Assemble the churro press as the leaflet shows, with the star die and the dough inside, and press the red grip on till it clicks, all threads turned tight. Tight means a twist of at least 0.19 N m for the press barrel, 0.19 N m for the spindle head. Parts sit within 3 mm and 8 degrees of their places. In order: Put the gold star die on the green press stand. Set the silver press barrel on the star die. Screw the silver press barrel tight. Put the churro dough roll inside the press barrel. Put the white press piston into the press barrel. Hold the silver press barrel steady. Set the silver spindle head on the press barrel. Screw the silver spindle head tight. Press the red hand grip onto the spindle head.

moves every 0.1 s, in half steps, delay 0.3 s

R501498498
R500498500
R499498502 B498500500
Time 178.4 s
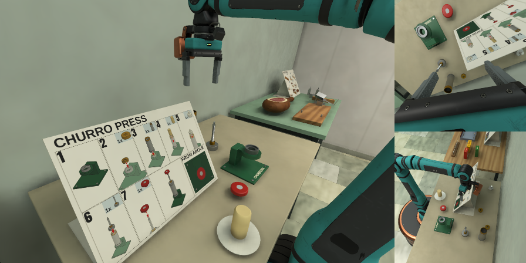C524 R503527402500600500421500438110

R496498505 B496500500
R494498508 B494500500
R490498513 B493500500
R488498516 B491500500
R485498519 B489500500
R484498520 B487500500
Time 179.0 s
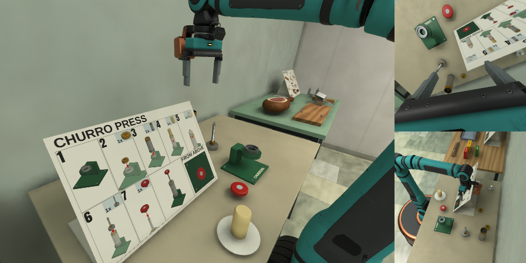C524 R503527402500600500421500438110

R481498524 B486500500
R479498527 B485500500
R476498530 B484500500
R475498531 B484500500
R475498531 B483500500
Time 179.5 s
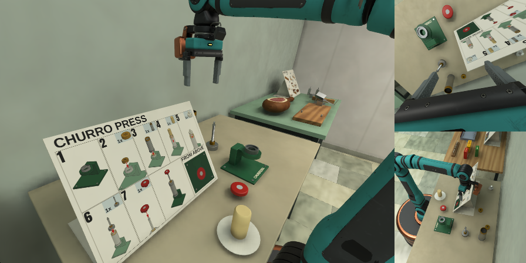C524 R504527402500600500421500438110

R474500533 B483500500
R475498531 B482500500
R475498531 B483500500
R475498531 B483500500
R475498531 B484500500
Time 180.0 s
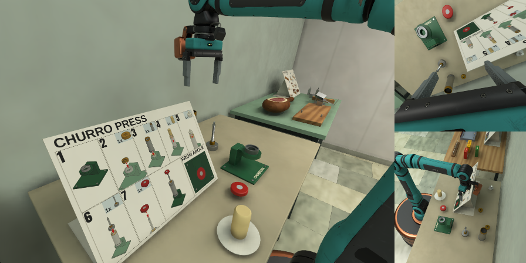C524 R504527402500600500421500438110

R476498530 B484500500
R479498527 B486500500
R481498524 B487500500
R483498522 B488500499
R484498520 B489500499
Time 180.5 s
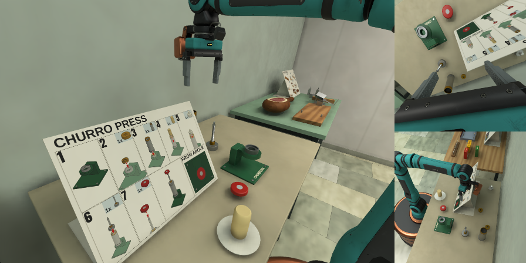C524 R504527402500600500421500438110

R488498516 B492500500
R490498513 B494500500
R493498509 B495500500
R496498505
hold
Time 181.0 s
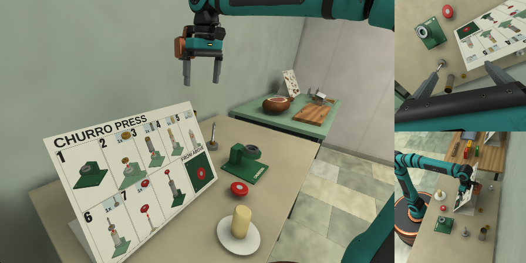C524 R504527402500600500421500438110

hold
hold
hold
R494512513502498501491
R485530532505498504460
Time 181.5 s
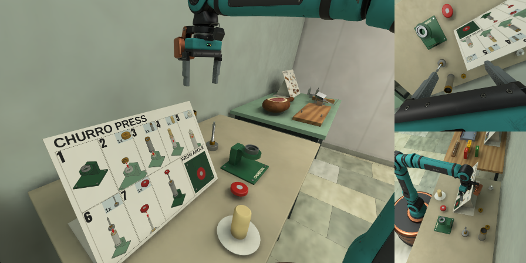C524 R503528402500600500421500438110

R472546562508496506500
R463552585511494509481
R453554606514492511500
R449558616517490514500
R448564614518488516500
R450574608520488517500
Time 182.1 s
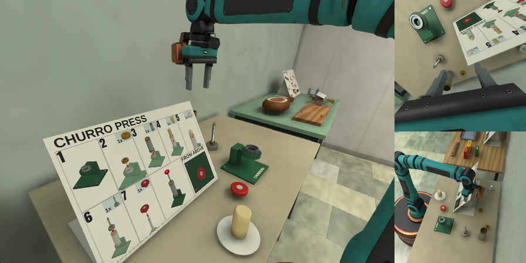C524 R499533410497600503423500437066

R452588597521488519500
R454600586520488519500
R456612572520488520500
R461618560519488520500
R464626550519488521500
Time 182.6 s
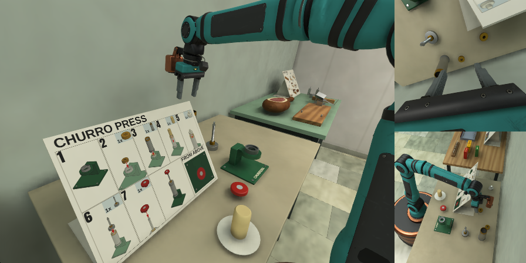C524 R488550435485598515428500430066

R466628541517490519500
R469628534517490517500
R472626528516492516500
R476612521512494511500
R483596513507496510500
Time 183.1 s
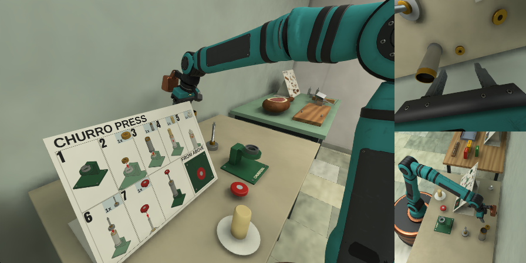C524 R480575447471592525434500425066

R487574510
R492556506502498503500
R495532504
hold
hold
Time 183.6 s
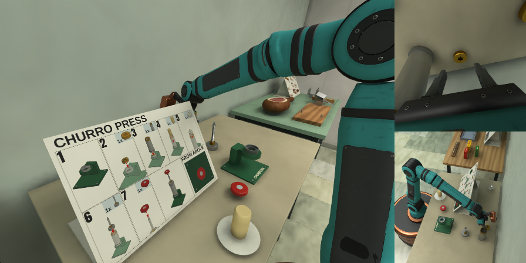C524 R475596451464588529437500422066

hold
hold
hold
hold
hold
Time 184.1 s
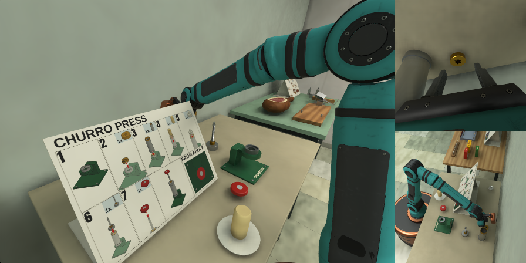C524 R475599451463588530437500422066

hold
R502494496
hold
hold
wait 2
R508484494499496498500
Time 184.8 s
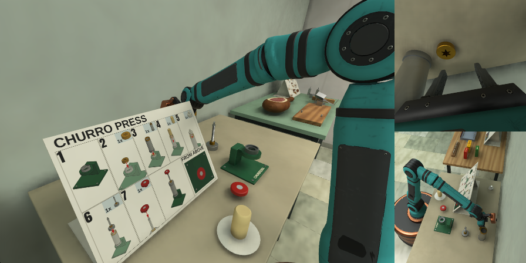C524 R475599451463588529437500422066

R513470488498492497500
R519458479495482494500
R521458471493472490500
R520462465491462487500
R521466461491458485500
R518470458490456482500
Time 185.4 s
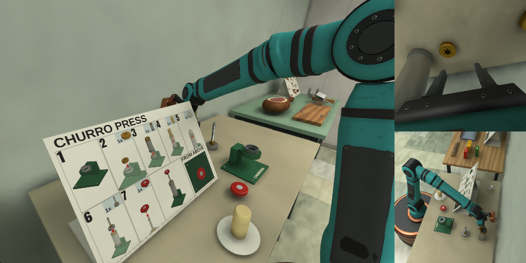C524 R477594448464590525444500417066

R519474456491456482500
R517478457494456481500
R518482458494456481500
R518486460495458483500
R520488465496458482500
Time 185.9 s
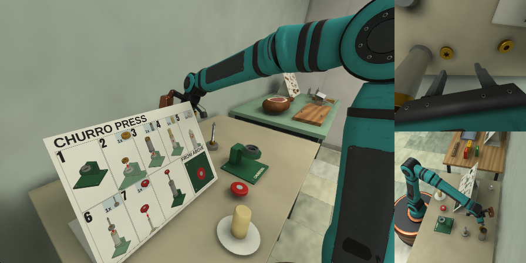C524 R481588440470595509471500404066

R518494483497460482500
R514500505498458482500
R509506526499458480500
R505510536503458480500
R504508543504458480500
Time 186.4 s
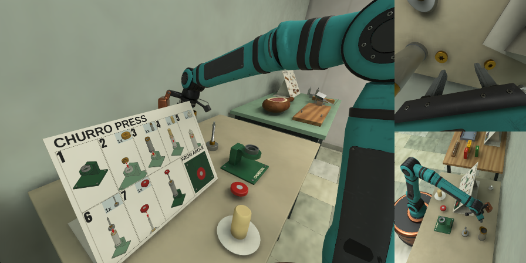C524 R484586435479598501498500400066

R504510545505458482500
R501510545506460483500
R498514545504464485500
R497520535504472489500
R496528526503482493500
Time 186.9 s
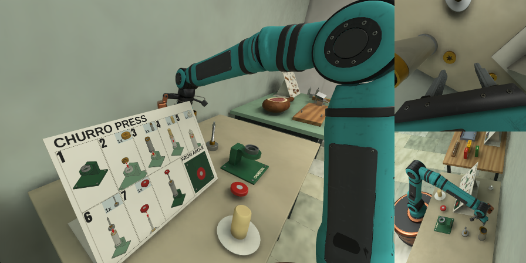C524 R485589443493600498528500404066

R496534515
R494538508
R496528505
R497514501
hold
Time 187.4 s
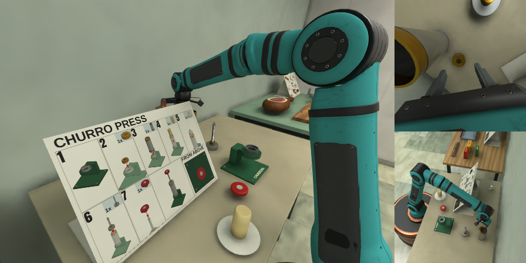C524 R484595449500600500543500410066

R501498498
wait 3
R501504498502504496500
R500512500503510493500
R498520499505518489500
R498524499506522487500
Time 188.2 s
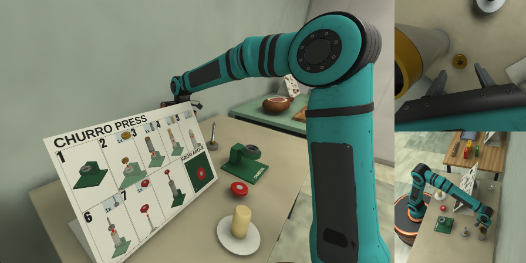C524 R484597450500600500542500409066

R498528499505520489500
R503532499503514493500
R503534499
R504532499
R502524499
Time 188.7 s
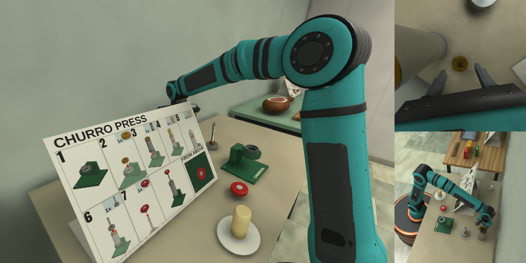C524 R483603450508600503531500405066

hold
hold
hold
hold
R502496499500500500460
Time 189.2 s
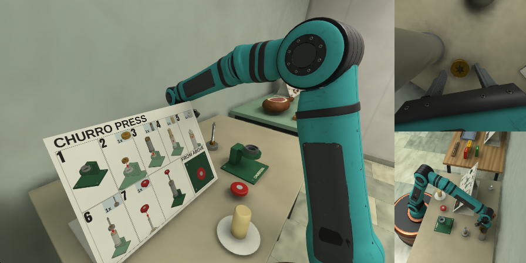C524 R484608450508600503530500404066

R502496499500500500460
R501496498500500500460
R501498498500500500460
R500498500500500500490
R500498500500500500490
R500498500500500500490
hold
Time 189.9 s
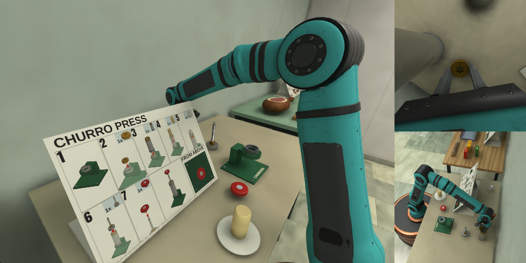C524 R484608450508600502530500404041

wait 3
R501478498
R499460498
R497438497
R495428496
R497420495
R500410492
R511394484
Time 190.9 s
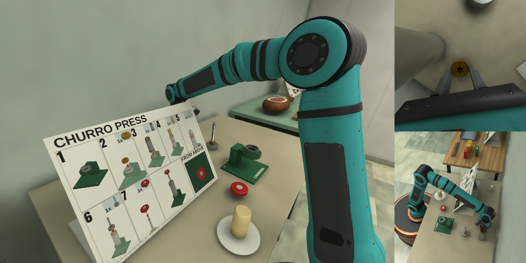C524 R483602450508600502530500404041

R523378478
R536368471500502500500
R548366466
R556370460
R563374456
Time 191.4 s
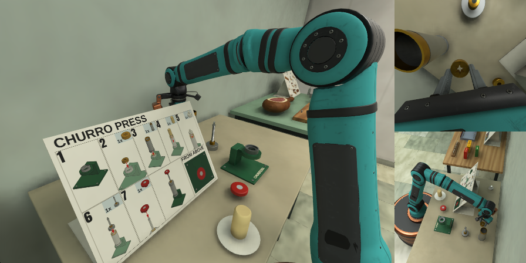C524 R485582447508600503530500405041

R571380450501502498500
R578386448
R586394442
R592404439500502500500
R600418433
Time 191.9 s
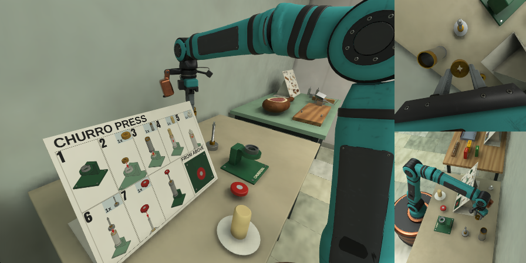C524 R495559440508600503529500404041

R608436429
R615462424500502500500
R617488423
R616518424
R611544427499502498500
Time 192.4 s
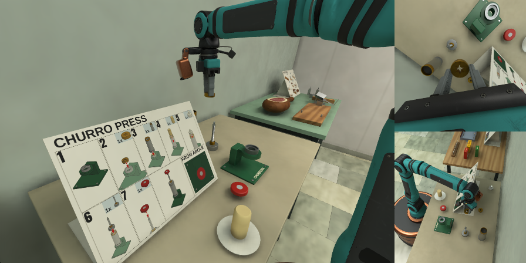C524 R516539426508600503528500404041

R604566431499502498500
R596584437
R585598444500502500500
R575608450
R562612460
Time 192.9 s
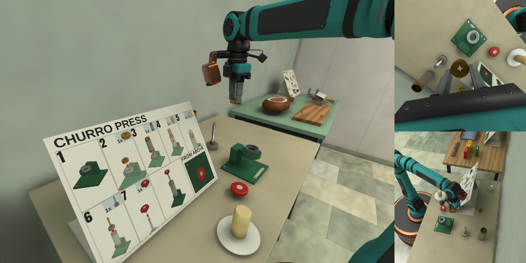C524 R537544413508600502526500404041

R547610469
R530592479
R518574488
R508552494
R503538497
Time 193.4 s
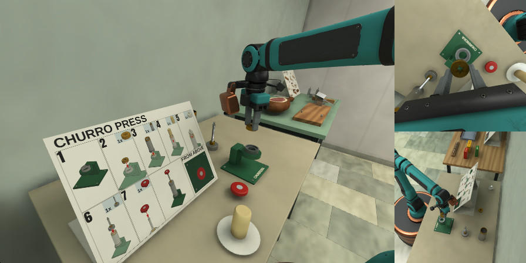C524 R553568403508600502526500403041

R500522498
hold
hold
hold
hold
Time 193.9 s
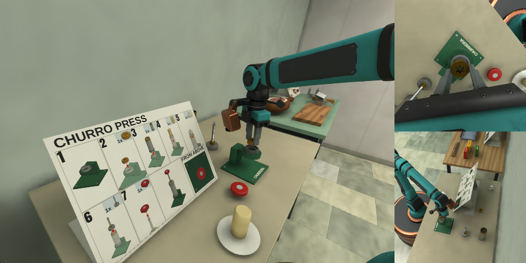C524 R554579402508600502526500403041

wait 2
R502506499
R502514499
R502522499
R502522499
R502516499
hold
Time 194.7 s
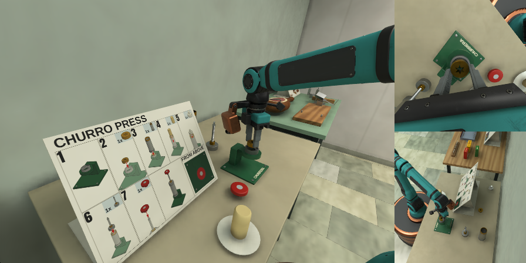C524 R554581402508600502526500403041

hold
hold
R500498498500502500517
hold
hold
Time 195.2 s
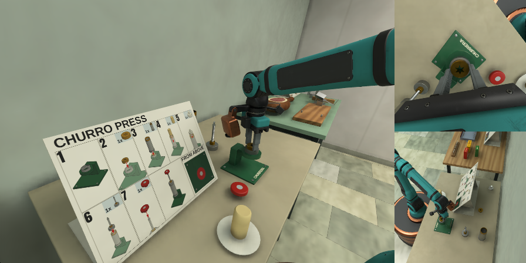C524 R554583402508600502526500403041

hold
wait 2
R500480498
R500460500
R497440503500498500500
R491432510
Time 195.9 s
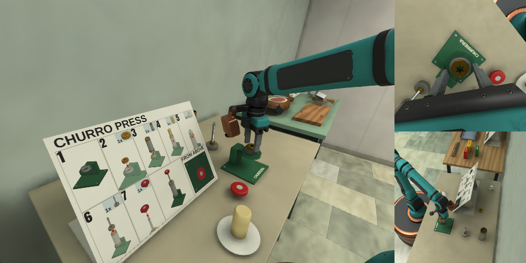C524 R554583402508600502525500403058

R475426527500496500500
R455424546500494502505
R437428566500492502500
R424434583499490504506
R416442591499488504500
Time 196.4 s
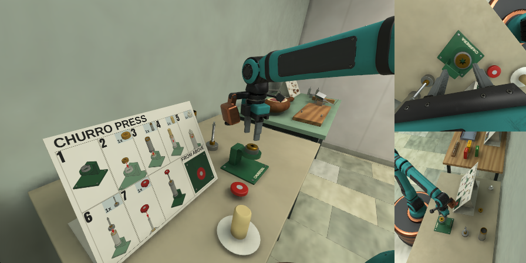C524 R551570406508600502527500404061

R411450597499488504505
R409458597499486504500
R406464599501486504505
R405472600501486504500
R404476600500488504500
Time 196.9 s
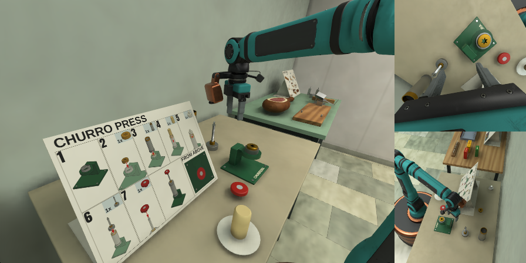C524 R534558424506600502534500406072

R405484602499488504500
R404488603498488504500
R404498602498488504500
R405506599500488504503
R412520593500490504500
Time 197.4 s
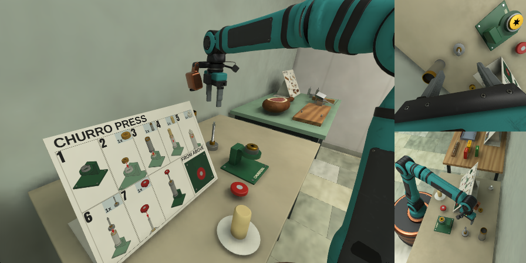C524 R515554445503600501543499409077

R422532582500490504500
R442544562
R462550541501494503500
R480550519
R492544507
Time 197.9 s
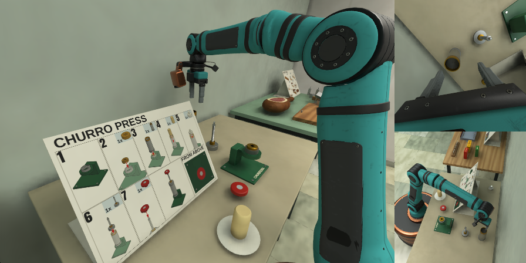C524 R497558464501600500549500413080

R497532501
hold
hold
hold
hold
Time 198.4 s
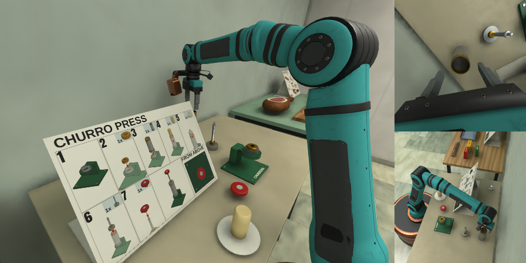C524 R495567467500600500550500414080

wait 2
R501514498
R501534498
R501552498
R501560498
R501556498
R501546498
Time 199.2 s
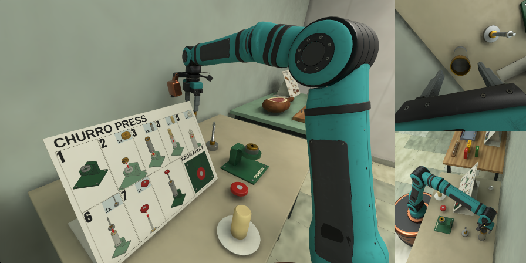C524 R495569467500600501550501414080

R499528497
hold
hold
R501498498
R501498498
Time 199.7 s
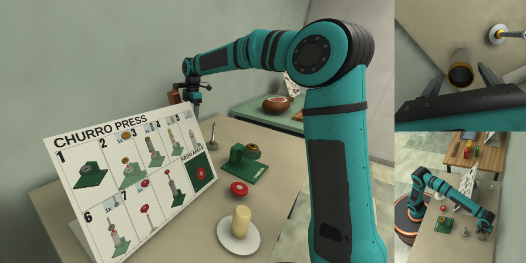C524 R495580467500600500550500414080

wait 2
R501498498500500500460
R501496498500500500460
R501496498500500500460
R501496498500500500460
R501496498500500500490
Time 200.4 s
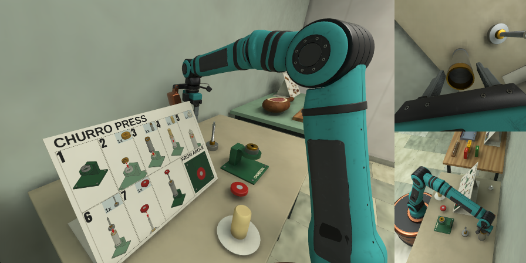C524 R495581467500600500550500414053

R499496497500500500490
R499496497500500500490
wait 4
R501478498
R501456498
R503424495500498500500
R505400484500496500500
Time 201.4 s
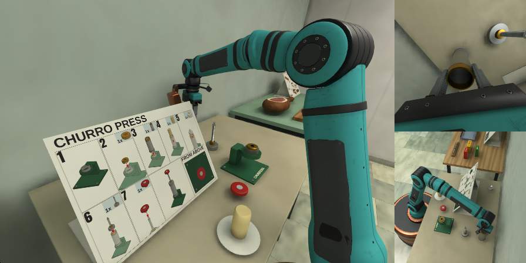C524 R495581467500600500550500414053

R509382468500492500500
R516376449500490500500
R525380429500486500500
R532388412500486500500
R539402397500484500500
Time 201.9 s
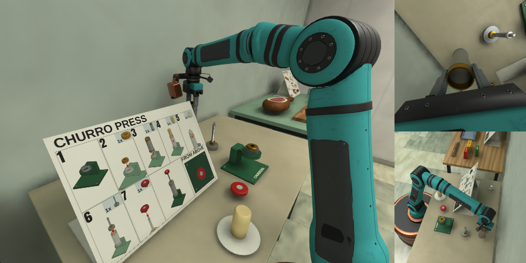C524 R496564464500600500553500415053

R549414388500484500500
R557428383500484500500
R568440381500484500500
R580452384500484500500
R588462389500484500500
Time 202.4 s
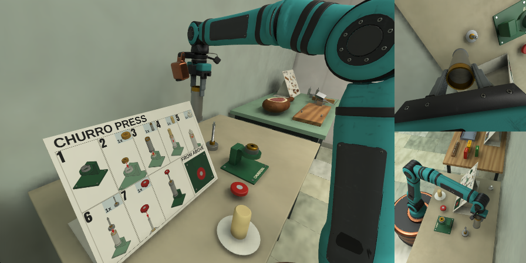C524 R502545448500600500561500421053

R600472396500484500500
R608482401499484499500
R616492409499484499500
R621502417499484499500
R625514426500484500500
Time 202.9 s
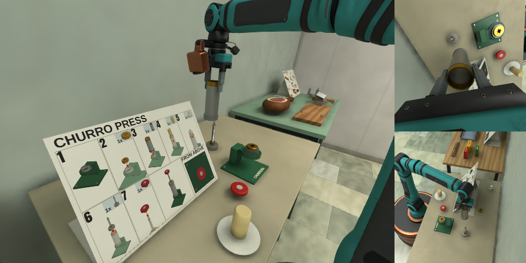C524 R520536423500600501570501429053

R625526436500486500500
R613540448500488500500
R595552461
R564556475499494498500
R539552485
